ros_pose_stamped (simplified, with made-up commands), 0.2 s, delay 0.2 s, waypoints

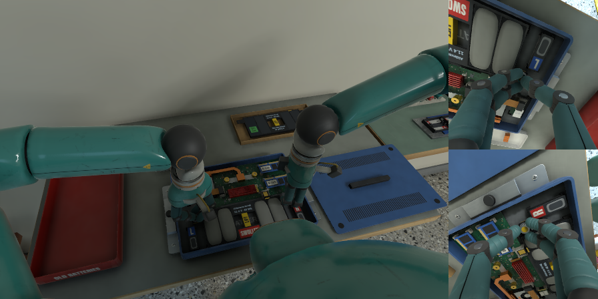R 331 -116 42, 0 1 -100, -93 37 1, 6, tips 0 -12 145, 12 11 147, -12 10 146. L 330 119 47, 0 1 -100, -30 95 1, 0, tips 0 5 144, 12 -8 147, -12 -7 146. Base. Camera 49 127 592, 63 -17 -76, -24 -97 2
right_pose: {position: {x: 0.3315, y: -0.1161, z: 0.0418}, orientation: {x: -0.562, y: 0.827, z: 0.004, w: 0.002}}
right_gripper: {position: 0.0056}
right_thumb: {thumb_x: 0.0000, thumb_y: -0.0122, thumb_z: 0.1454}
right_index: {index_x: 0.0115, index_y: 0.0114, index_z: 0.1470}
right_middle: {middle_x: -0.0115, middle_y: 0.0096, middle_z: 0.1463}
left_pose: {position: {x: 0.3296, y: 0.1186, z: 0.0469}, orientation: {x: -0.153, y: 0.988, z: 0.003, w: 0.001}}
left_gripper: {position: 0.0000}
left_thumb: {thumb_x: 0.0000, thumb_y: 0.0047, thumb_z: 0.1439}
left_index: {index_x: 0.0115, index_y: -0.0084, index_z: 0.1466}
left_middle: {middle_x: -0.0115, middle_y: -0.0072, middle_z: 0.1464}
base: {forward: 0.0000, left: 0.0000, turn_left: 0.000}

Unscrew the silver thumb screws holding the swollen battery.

right_pose: {position: {x: 0.3315, y: -0.1151, z: 0.0419}, orientation: {x: -0.781, y: 0.625, z: 0.005, w: 0.001}}
right_gripper: {position: 0.0000}
right_thumb: {thumb_x: 0.0000, thumb_y: -0.0072, thumb_z: 0.1436}
right_index: {index_x: 0.0115, index_y: 0.0071, index_z: 0.1455}
right_middle: {middle_x: -0.0115, middle_y: 0.0068, middle_z: 0.1453}
left_pose: {position: {x: 0.3285, y: 0.1186, z: 0.0459}, orientation: {x: -0.442, y: 0.897, z: 0.003, w: 0.000}}
left_thumb: {thumb_x: 0.0000, thumb_y: 0.0016, thumb_z: 0.1426}
left_index: {index_x: 0.0115, index_y: -0.0034, index_z: 0.1447}
left_middle: {middle_x: -0.0115, middle_y: -0.0031, middle_z: 0.1446}
base: {forward: -0.0008, left: -0.0001, turn_left: 0.000}
